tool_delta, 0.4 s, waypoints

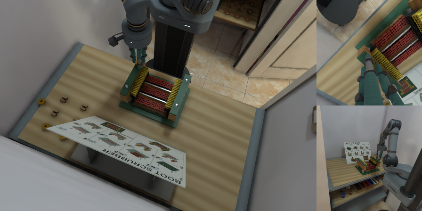R -43 688 506, 0 100 0, 92 0 -38, 27. Base. Camera 838, 5 91 41, 100 -5 0

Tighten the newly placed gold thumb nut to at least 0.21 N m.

R499499500500500555494 B500500500
